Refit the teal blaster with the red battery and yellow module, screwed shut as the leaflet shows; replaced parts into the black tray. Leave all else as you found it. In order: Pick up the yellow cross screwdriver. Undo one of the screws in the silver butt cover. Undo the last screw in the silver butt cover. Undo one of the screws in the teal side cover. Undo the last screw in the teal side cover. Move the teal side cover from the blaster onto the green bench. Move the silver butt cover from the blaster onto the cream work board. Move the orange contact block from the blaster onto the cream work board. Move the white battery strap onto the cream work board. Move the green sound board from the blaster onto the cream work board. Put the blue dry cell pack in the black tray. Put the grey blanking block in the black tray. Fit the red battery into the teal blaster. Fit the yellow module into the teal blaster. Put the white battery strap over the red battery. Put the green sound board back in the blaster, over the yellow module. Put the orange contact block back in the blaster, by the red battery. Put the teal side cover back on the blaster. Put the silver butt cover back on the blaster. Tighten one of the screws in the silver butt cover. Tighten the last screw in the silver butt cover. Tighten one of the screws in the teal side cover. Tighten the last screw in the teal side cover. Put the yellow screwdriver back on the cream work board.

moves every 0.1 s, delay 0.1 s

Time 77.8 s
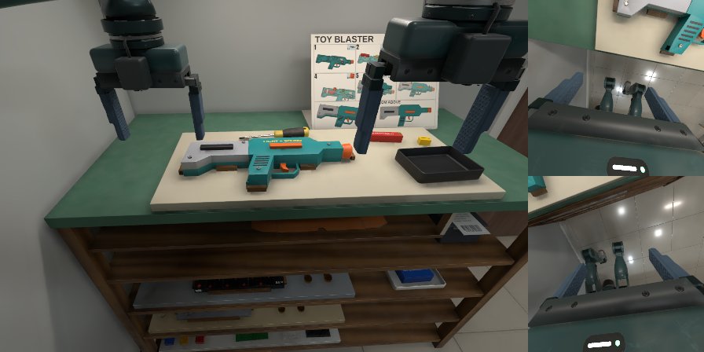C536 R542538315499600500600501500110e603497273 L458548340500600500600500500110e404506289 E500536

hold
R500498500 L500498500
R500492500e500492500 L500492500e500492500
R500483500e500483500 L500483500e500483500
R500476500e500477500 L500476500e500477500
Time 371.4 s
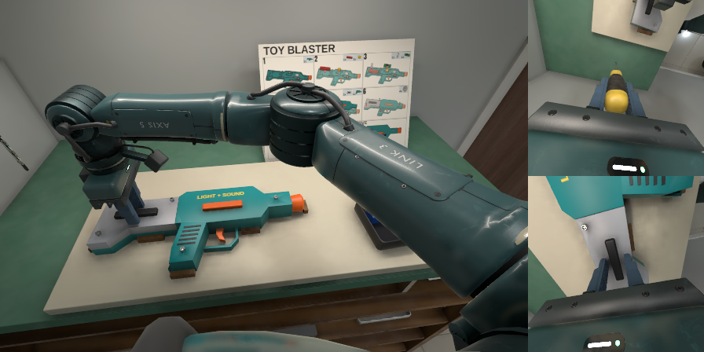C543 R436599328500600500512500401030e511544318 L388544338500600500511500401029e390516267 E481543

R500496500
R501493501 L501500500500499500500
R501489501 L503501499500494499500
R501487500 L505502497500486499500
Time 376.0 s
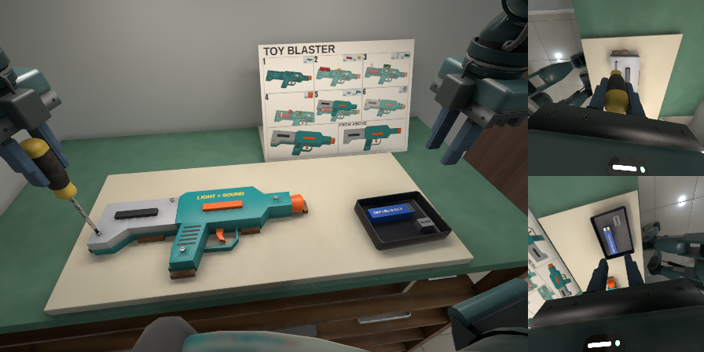C543 R568563328499600500512500401030e621538284 L423563316500600500526500597029e379519255 E481543

L499504500499529499500
L500504500500529500500
L500504500500529500500
L500504500500529500500
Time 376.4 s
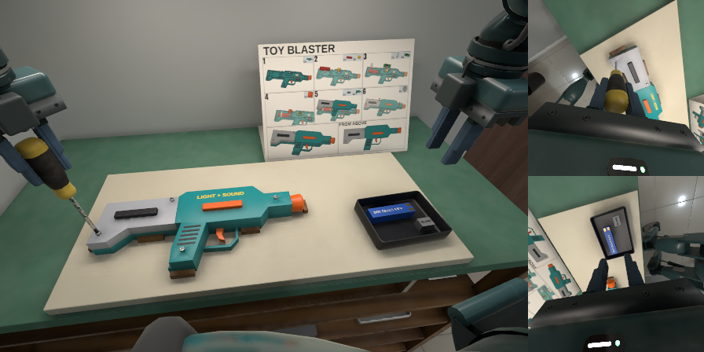C543 R568563328499600500512500401030e621538284 L423563316500600500563500578029e379520255 E481543

L499504500499529500500
L499503500499529500500
L500503500500529500500
L500503500500529500500e499503500
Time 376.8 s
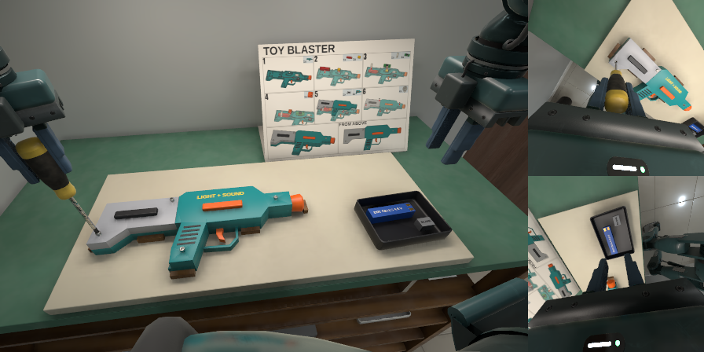C543 R568563328499600500512500401030e621538284 L423563316500600500586500550029e379521256 E481543

L500503500500529500500
L499503500499531500500
L499503500499540500500
L499503500500549500500e499504500
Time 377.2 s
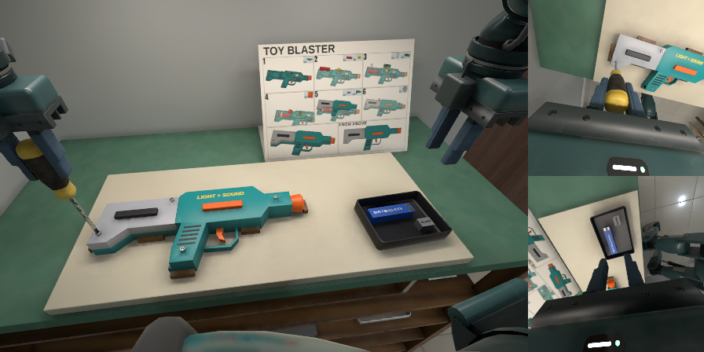C543 R568563328499600500512500401030e621538284 L423563316500600500600500503029e379523256 E481543

L500503500500553500500
L500503500500554500500
L500503500499554500500e500505502
L500503500500555500500
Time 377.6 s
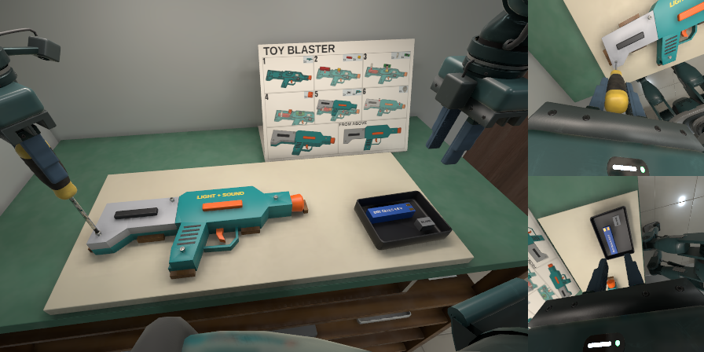C543 R568563328499600500512500401030e621538284 L423563316500600500574500433029e379525257 E481543

L500503500500554500500
L500503500500555500500e500505502
L500503500500554500500
L500503500500555500500
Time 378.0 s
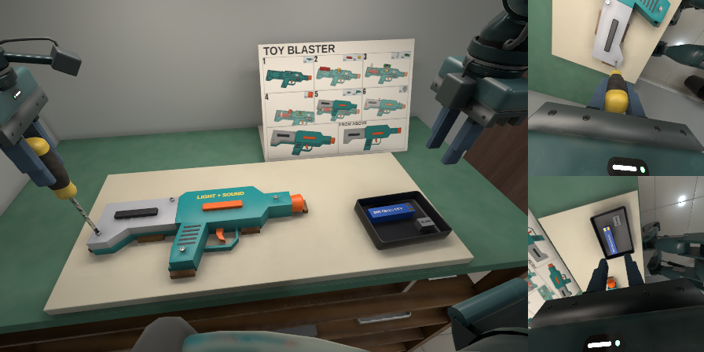C543 R568563328499600500512500401030e621538284 L423563316500600500516500401029e379526257 E481543

L500503500500554500500e500504501
L500503500500555500500
L500503500500555500500
L500503500500555500500e499495497
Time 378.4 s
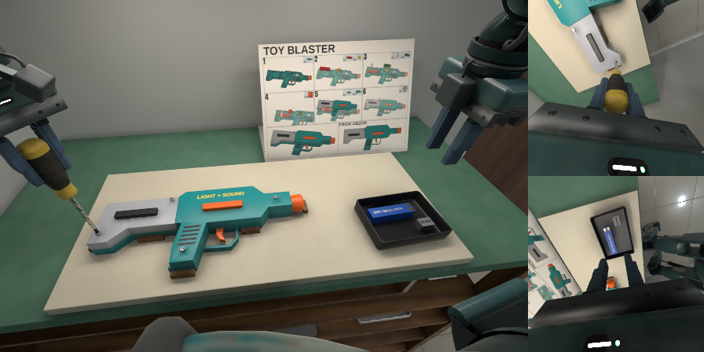C543 R568563328499600500512500401030e621538284 L423563316500600500433500426029e378528258 E481543

L500503500500555500500
L500503500500551500500
L500503500500532500500
L500503500500513500500
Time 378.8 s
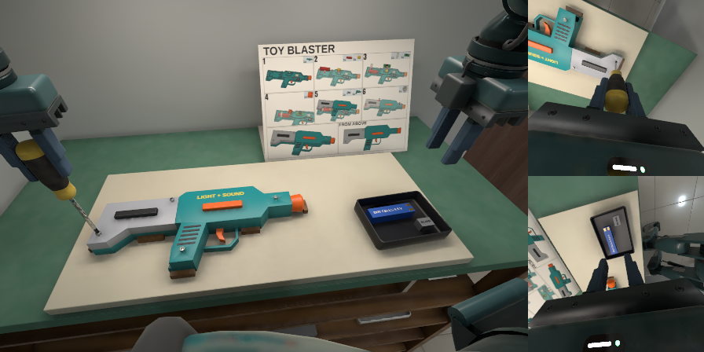C543 R568563328499600500512500401030e621538284 L423563316500600500401500489029e378528257 E481543

Le500497499
hold
hold
L500499500
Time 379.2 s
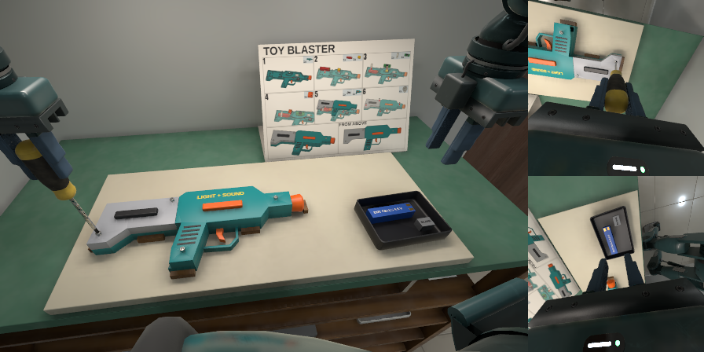C543 R568563328499600500512500401030e621538284 L423563316500600501400500495029e378526257 E481543

L500496500500496500500
L500495500500476500500
L500497500500454500500
L500500500500442500500e501493499
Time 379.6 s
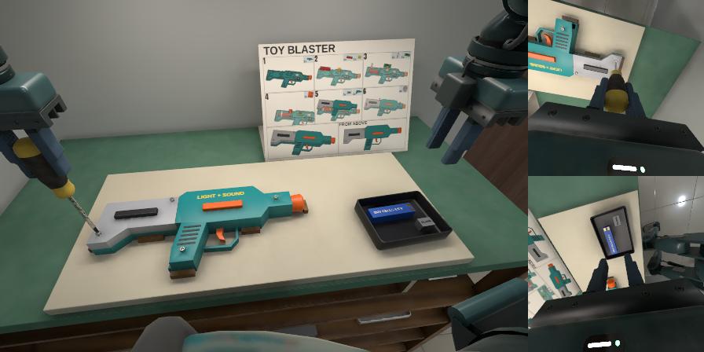C543 R568563328499600500512500401030e621538284 L423562316500600501404500471029e379526257 E481543

L500500501500440500500
L500499500500440500500
L500500500500440500500
L500500500500440500500e500493497
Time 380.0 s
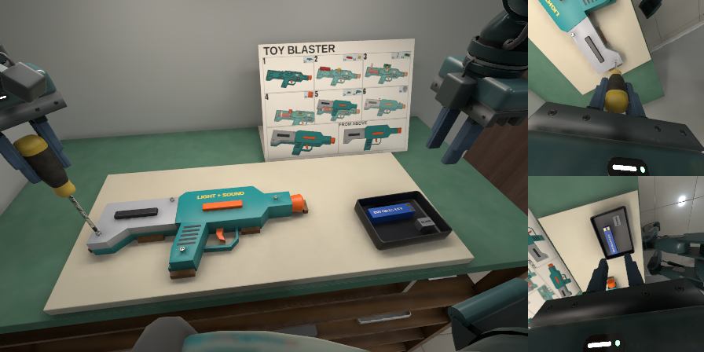C543 R568563328499600500512500401030e621538284 L423562316499600500459500409029e379524257 E481543

L500500500500439500500
L499499500500440500500
L500500500500440499500e500495498
L500499500500440500500
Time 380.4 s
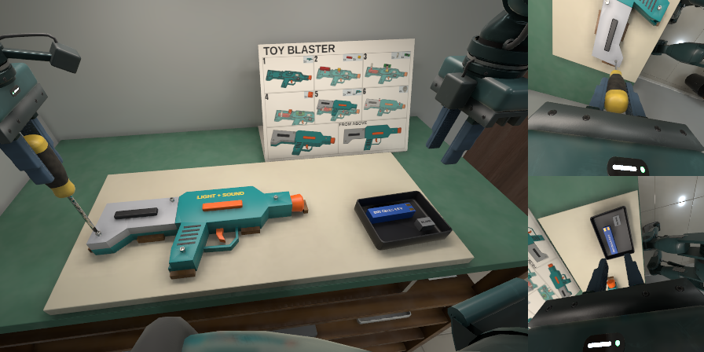C543 R568563328499600500512500401030e621538284 L423562316499600500534500406029e379522256 E481543

L500499500500439500500e501491497
L500500500500440500500
L500500500500439500500
L500500500500440500500e501493497
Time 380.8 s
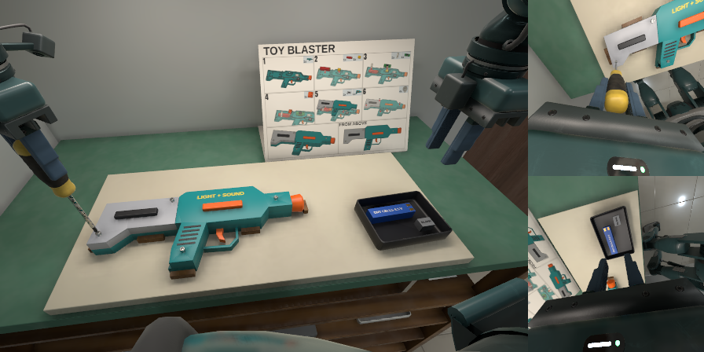C543 R568563328499600500512500401030e621538284 L423562316500600499594500466029e379519255 E481543

L500500500500440500500
L500499500500441500500
L500499500500440500500e501492497
L500500500500439500500
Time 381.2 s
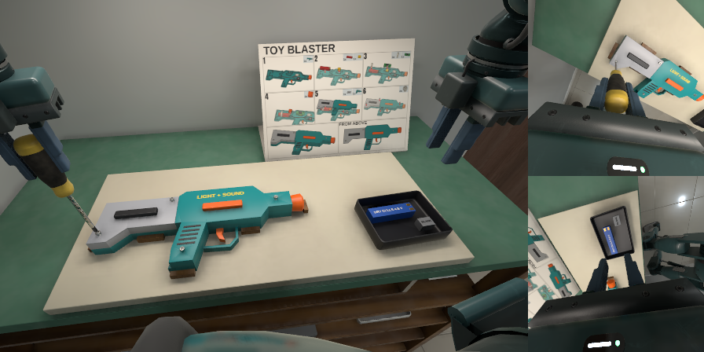C543 R568563328499600500512500401030e621538284 L423561316500600499581500559029e380515254 E481543

L501500499501439500500
L500500499500440500500e501491496
L500500500500445499500
L500502501500465500500
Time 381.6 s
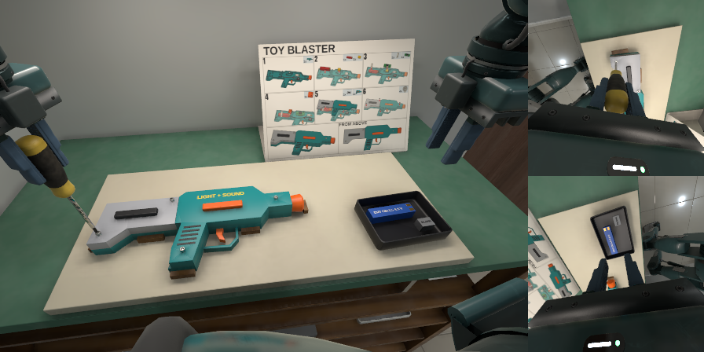C543 R568563328499600500512500401030e621538284 L423562316500600500506500600029e381512253 E481543

L500506500500489500500
L500505500500517500500
L500503500500538500500e499505501
L500502500500552500500
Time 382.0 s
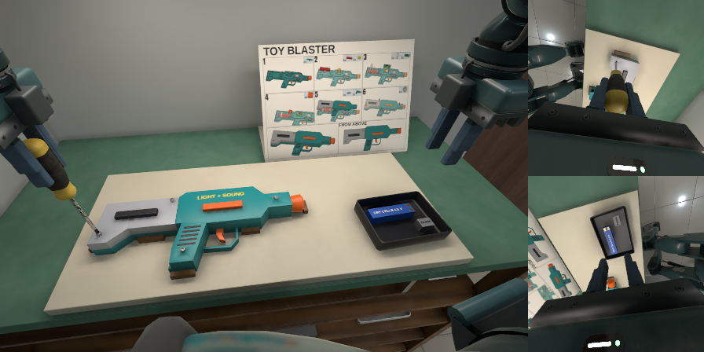C543 R568563328499600500512500401030e621538284 L423563316500600500495500600029e380513253 E481543

L500502500500558500500
L500502500500562500500e498508502
L500502500500562500500
L500502500500562500500
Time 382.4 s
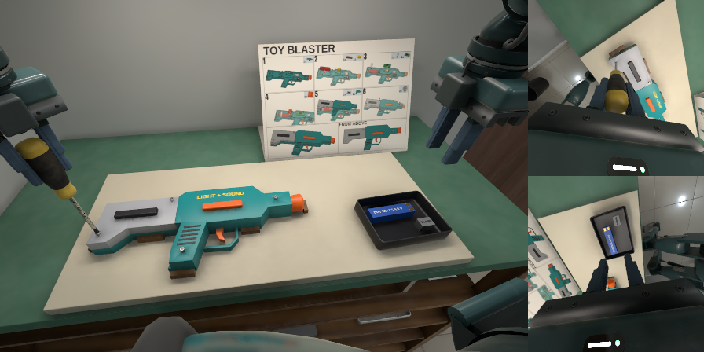C543 R568563328499600500512500401030e621538284 L423563316500600500576500565029e380516254 E481543

L499502500500562500500e498508502
L499502500500563500500
L500502500500562500500
L500502500500562500500e500506503
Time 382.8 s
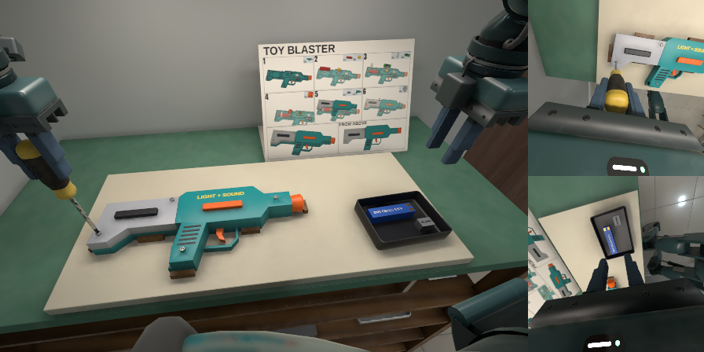C543 R568563328499600500512500401030e621538284 L423563316500600500598500481029e379520255 E481543

L500502501500562500500
L500502500500562500500
L500502500500561500500e499507502
L500502500500562500500
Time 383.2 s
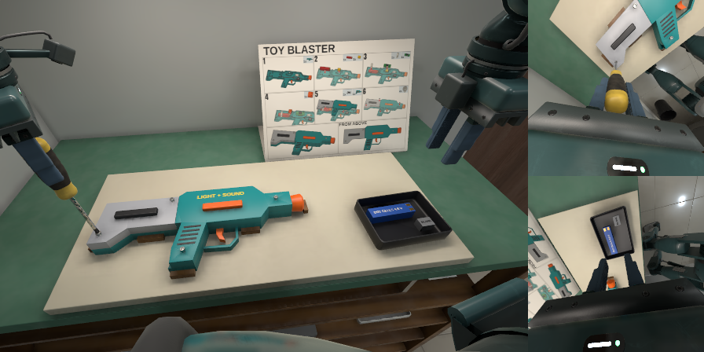C543 R568563328499600500512500401030e621538284 L423563316500600500547500412029e379522256 E481543

L500502500500562500500
L500502500500563500500e500505502
L500503500500563500500
L500503500500563500500
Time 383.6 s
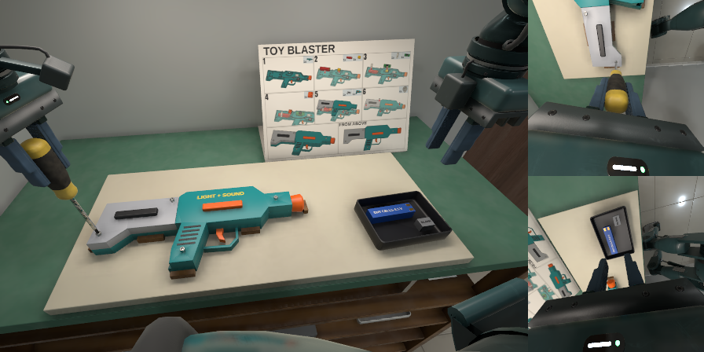C543 R568563328499600500512500401030e621538284 L423563316500600500461500408029e379524257 E481543

L500503500500563500500e499507501
L500503500500562500500
L500503500500558500500
L500503500500537500500e500503501
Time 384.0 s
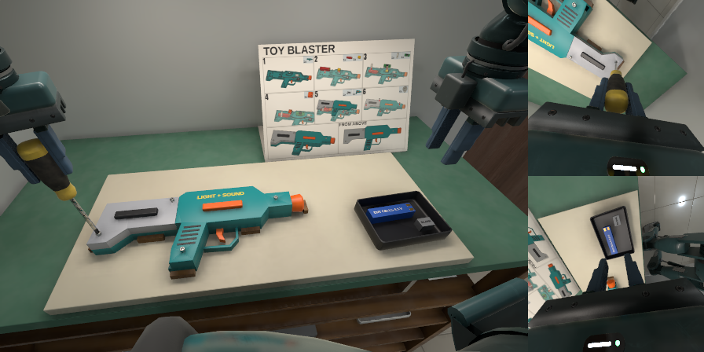C543 R568563328499600500512500401030e621538284 L423563316499600500404500473029e379527257 E481543

L500503500500515500500
hold
hold
L500499500
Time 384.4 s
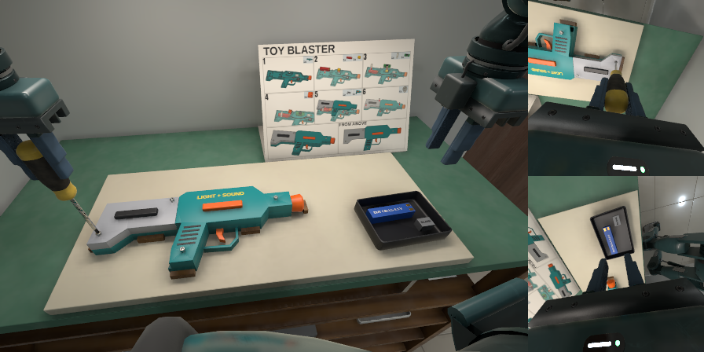C543 R568563328499600500512500401030e621538284 L423563316499600500400499495029e379527257 E481543

L500496500500496499500
L500496500500476500500
L500497500500454500500e501493499
L500499501500443500500
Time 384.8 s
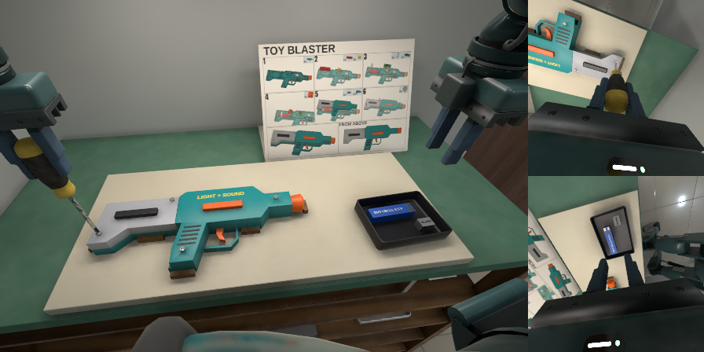C543 R568563328499600500512500401030e621538284 L423562316500600500404500472029e379526257 E481543

L500499501500440500500
L500500500500440500500e501494499
L500500500500439500500
L499500500500439500500
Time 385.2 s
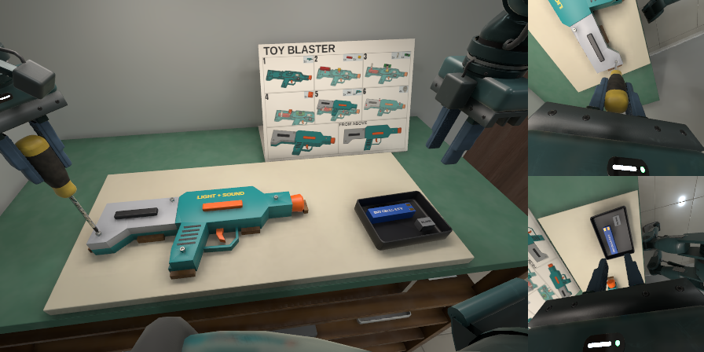C543 R568563328499600500512500401030e621538284 L423562316499600500459500409029e379523257 E481543

L499500500500440500500e501492498
L500500500500440500500
L500499500500440500500
L500500500500440500500
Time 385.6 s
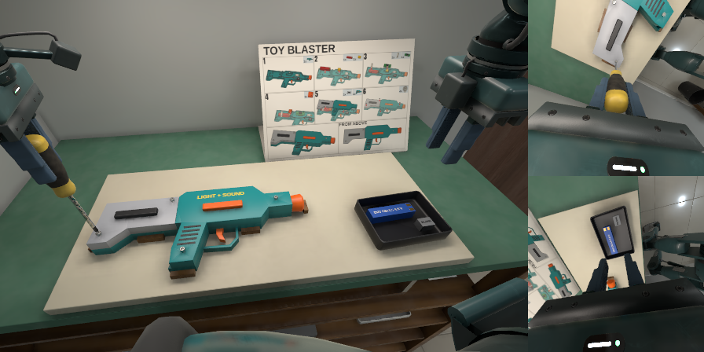C543 R568563328499600500512500401030e621538284 L423562316499600500545500411029e379521256 E481543

L500500500500441500500e501493498
L500499500500440500500
L500499500500440499500
L500500500500439499500e500492496
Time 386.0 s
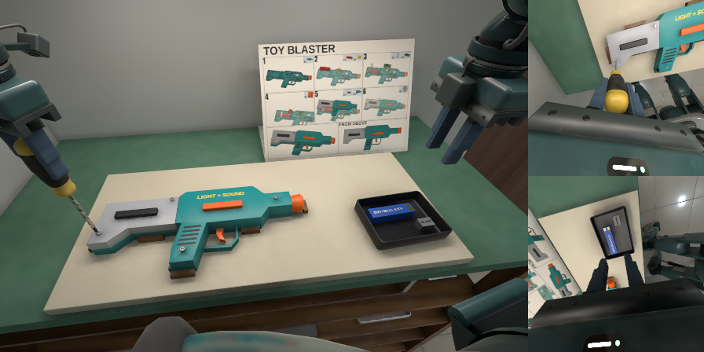C543 R568563328499600500512500401030e621538284 L423562316500600499599500487029e380518255 E481543

L499500500500439500500
L500499499500441500500
L500500499500440500500e501492496
L500500500500439500500
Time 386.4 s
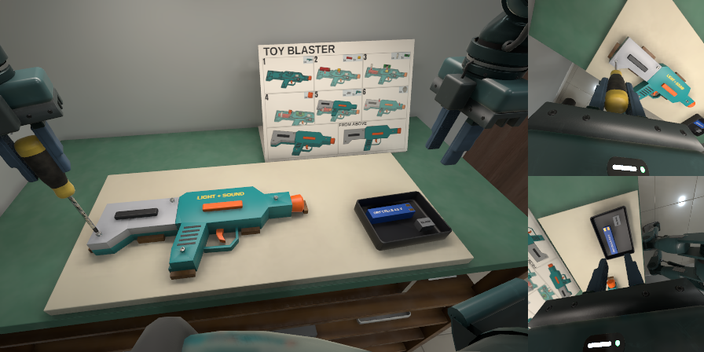C543 R568563328499600500512500401030e621538284 L423562316500600500573500568029e380515254 E481543

L501499500500440500500
L501499500500440500500e502491497
L500500500500444500500
L500503500500464500500
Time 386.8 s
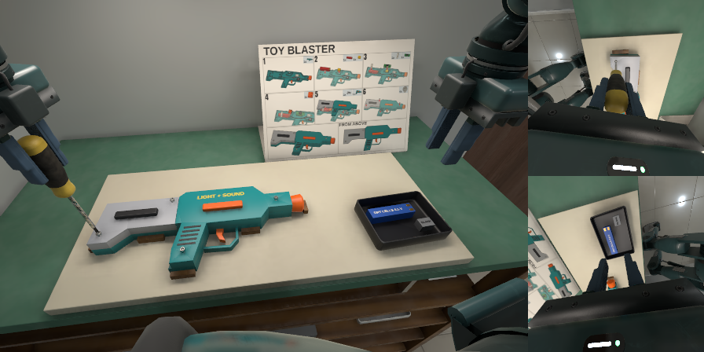C543 R568563328499600500512500401030e621538284 L423562316500600500497500600029e381511253 E481543

L500506500500489500500
L499505500500517500500
L500502500500538500500e498505500
L500502500500552500500
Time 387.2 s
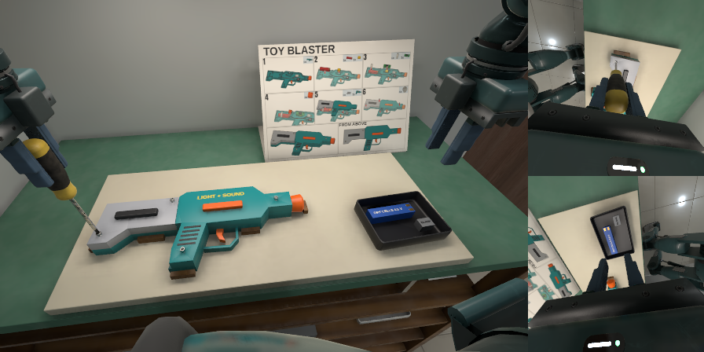C543 R568563328499600500512500401030e621538284 L423563316500600500511500599029e380513253 E481543

L500502500500559500500
L499502500500562500500e498508502
L499502500500562500500
L500502500500562500500
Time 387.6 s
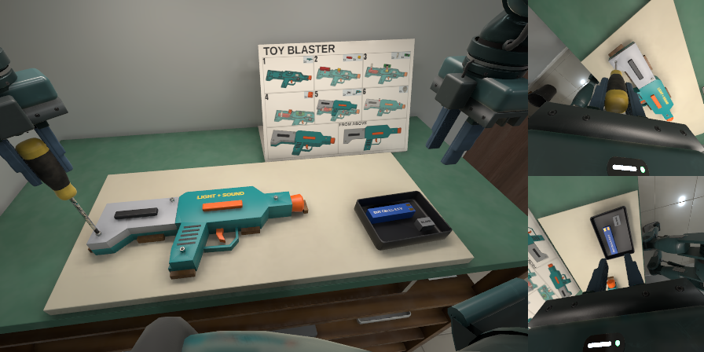C543 R568563328499600500512500401030e621538284 L423563316500600500583500556029e380516254 E481543

L500502501500562500500e499508503
L500502501500562500500
L500502500500563500500
L500502500500563500500e499506502
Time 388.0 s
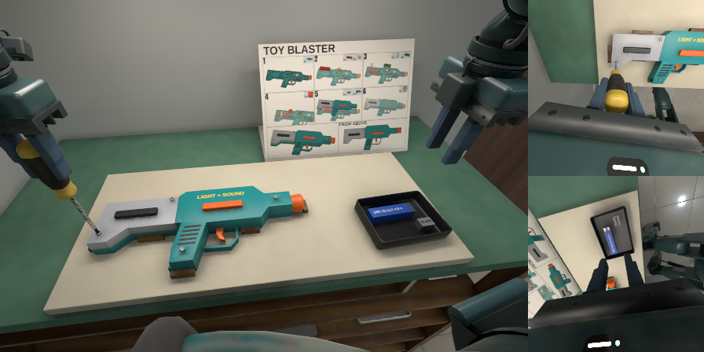C543 R568563328499600500512500401030e621538284 L423563316500600499598500481029e379518255 E481543

L500502500500562500500
L500502500500562500500
L500502500500561500500e499507502
L500502500500562500500
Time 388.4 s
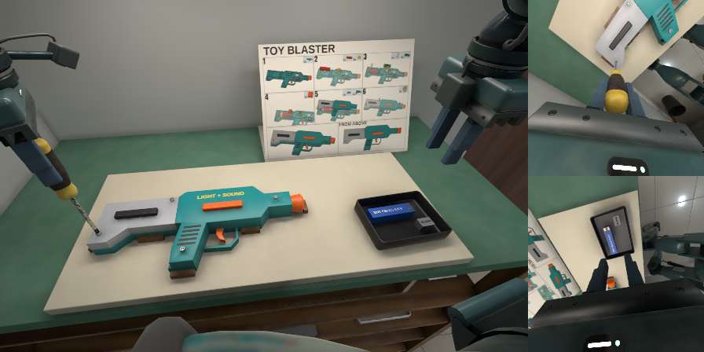C543 R568563328499600500512500401030e621538284 L423563316500600500547500412029e379521256 E481543

L500503500500563500500
L500503500500563500500e499506501
L500503500500562500500
L500503500500563500500
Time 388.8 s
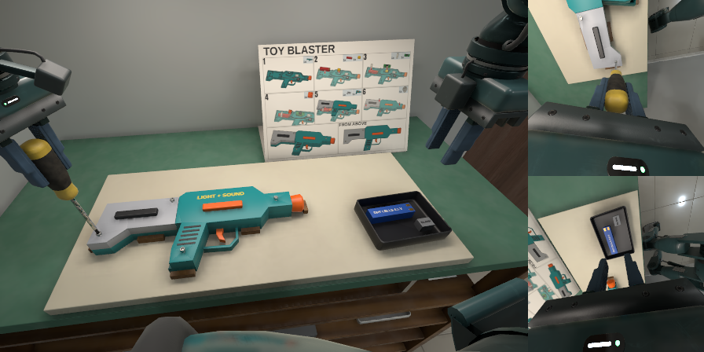C543 R568563328499600500512500401030e621538284 L423563316499600500451500413029e379524257 E481543

L500503500500562500500e499507501
L500503500500562500500
L500503500500558500500
L500503500500537500500e500503501
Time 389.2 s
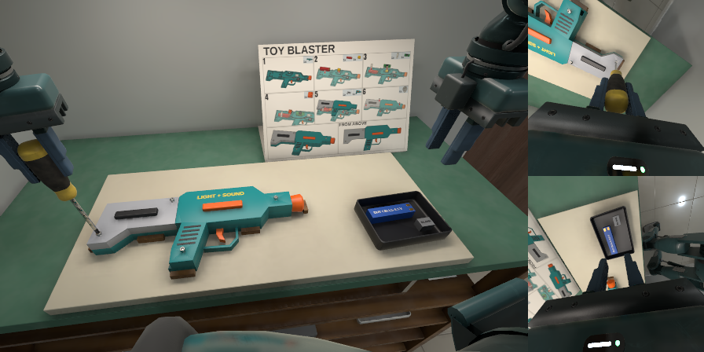C543 R568563328499600500512500401030e621538284 L423563316499600500402499481029e379527257 E481543

L500503500500516500500
hold
hold
L500499500
L500497500500496499500
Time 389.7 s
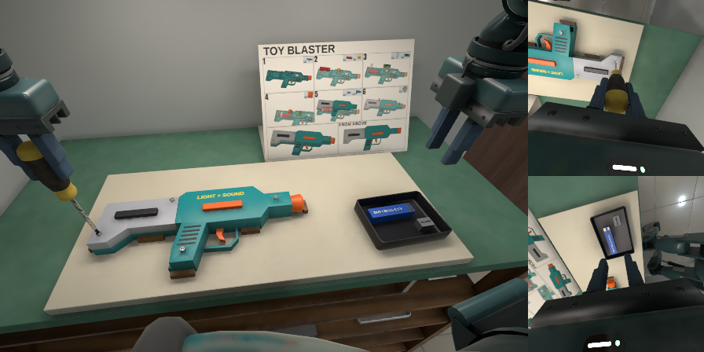C543 R568563328499600500512500401030e621538284 L423563316499600501400499495029e379526257 E481543

L500496501500476499500
L500497501500454500500e501494499
L500499500500442500500
L500500500500440500500
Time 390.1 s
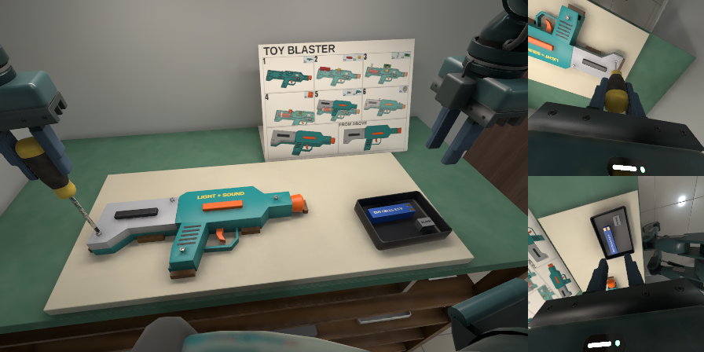C543 R568563328499600500512500401030e621538284 L423562316500600500408500462029e379525257 E481543

L500500500500440500500e501493499
L500500500500440500500
L500499500500440500500
L499500500500440500500e501493498
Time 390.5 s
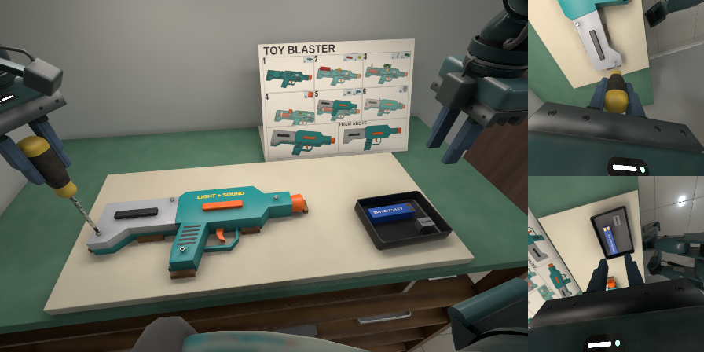C543 R568563328499600500512500401030e621538284 L423562316499600500481500402029e379522256 E481543

L499500500500440500500
L500499500500440500500
L500499500500440499500e501493498
L500500500500440499500
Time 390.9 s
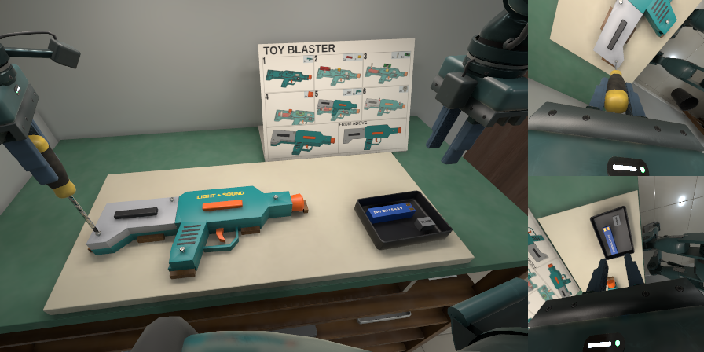C543 R568563328499600500512500401030e621538284 L423562316499600500563500422029e379519255 E481543

L500500500500440500500
L500500500500440500500e501492498
L500499500500440500500
L500499499500440500500
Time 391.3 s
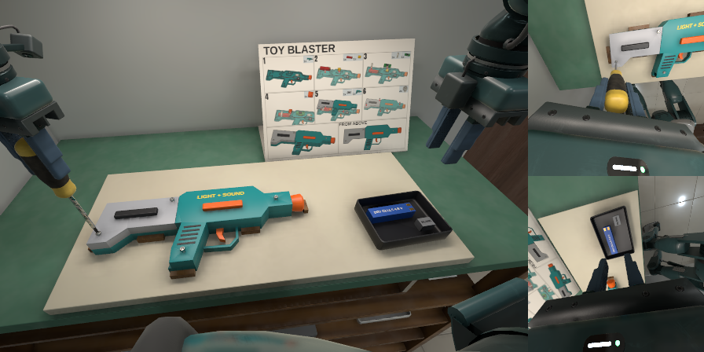C543 R568563328499600500512500401030e621538284 L423562316500600500600500499029e380517254 E481543

L500500499500440499500e501492496
L500500500500440499500
L500499500500440500500
L500499500500441500500e503491498
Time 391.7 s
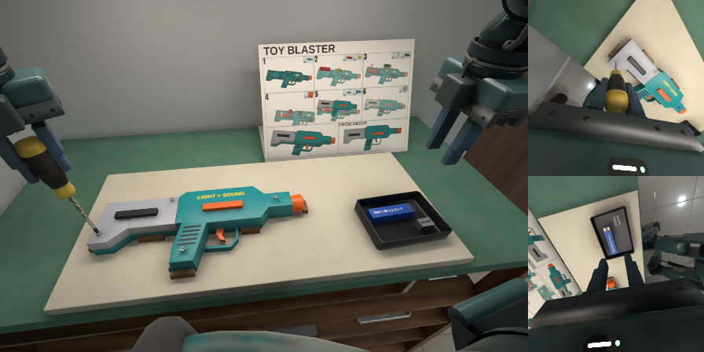C543 R568563328499600500512500401030e621538284 L423562316501600500573500569029e380514253 E481543

L500500500500441500500
L501500500500444500500
L501503500500464500500
L500506500500489500500
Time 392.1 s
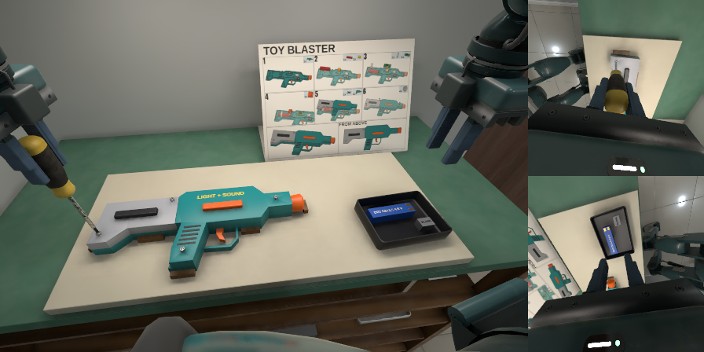C543 R568563328499600500512500401030e621538284 L423562316500600500497500600029e381511253 E481543

L499505500500517500500e499502500
L500503500500538500500e498504500
L500502500500552500500
L500503500500559500500
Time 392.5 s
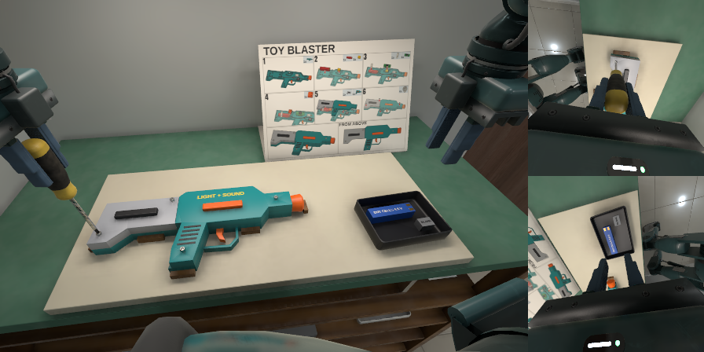C543 R568563328499600500512500401030e621538284 L423563316500600500520500598029e381513253 E481543

L499503500500562500500e497509502
L499503500500562500500
L499503500500562500500
L499503501500563500500e499508503
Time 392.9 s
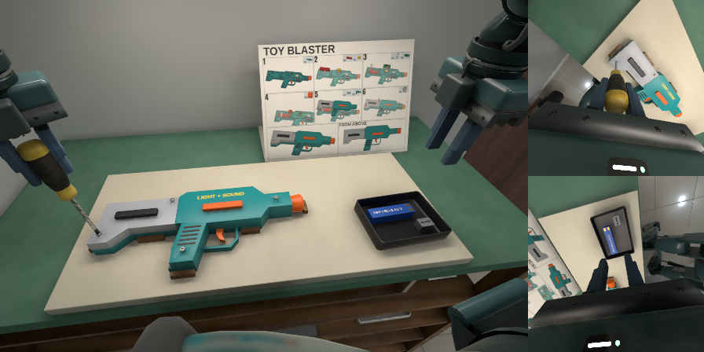C543 R568563328499600500512500401030e621538284 L423564316500600500583500556029e380515254 E481543

L499503501500562500500
L500503501500562500500
L500503500500562500500e499507502
L500503500500562500500
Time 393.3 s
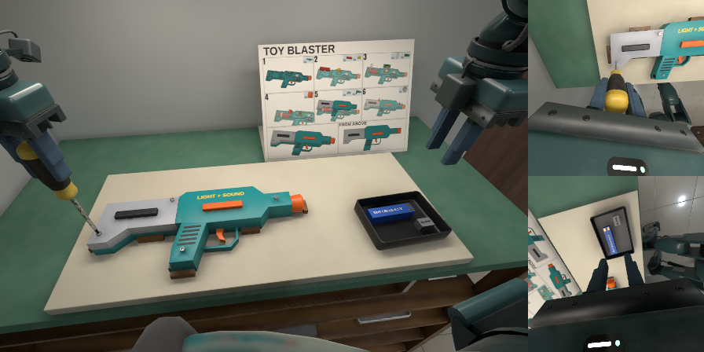C543 R568563328499600500512500401030e621538284 L423563316500600499592500460029e379519255 E481543

L500503500500562500500
L500503501500563500500e499507502
L500503501500563500500
L500503500500562500500
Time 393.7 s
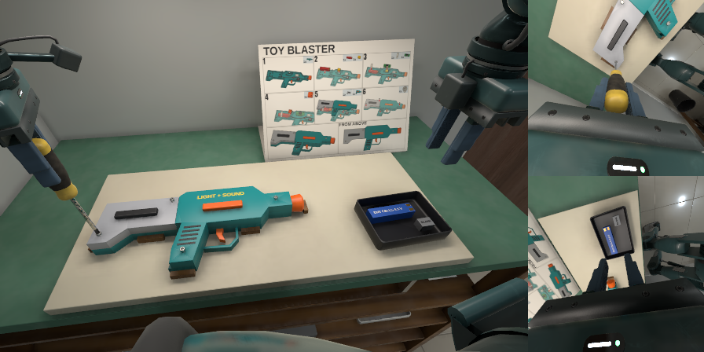C543 R568563328499600500512500401030e621538284 L423563316500600499537500407029e379521256 E481543

L500503500500563500500e499506501
L500503500500562500500
L500503500500562500500
L500503500500563500500e499507501
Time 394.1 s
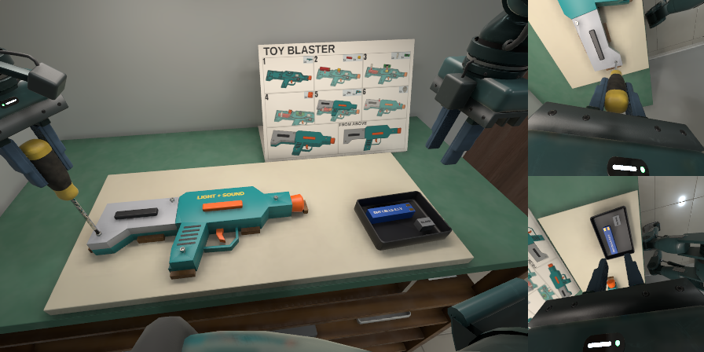C543 R568563328499600500512500401030e621538284 L423563316499600500451499413029e379523257 E481543

L500503500500563500500
L500503500500559500500
L500503500500537499500
L500503500500515499500
